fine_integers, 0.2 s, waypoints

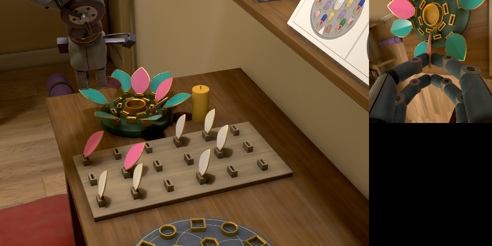R 634 -428 139, 50 -13 -86, -84 18 -52, 0, tips 19 -7 146, 18 7 146, -18 6 146, -18 -6 146. Base. Camera -420 -248 678, 80 -29 -52, -34 -94 0
63374,-42824,13923,-17259,21459,-6189,0,1889,-680,14629,1842,678,14601,-1842,583,14584,-1842,-589,14570,0,0,0

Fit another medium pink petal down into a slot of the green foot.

64787,-42951,13631,-12622,22556,-6831,54,1888,-28,14336,1842,-230,14226,-1842,-253,14218,-1842,164,14212,10,-56,-1
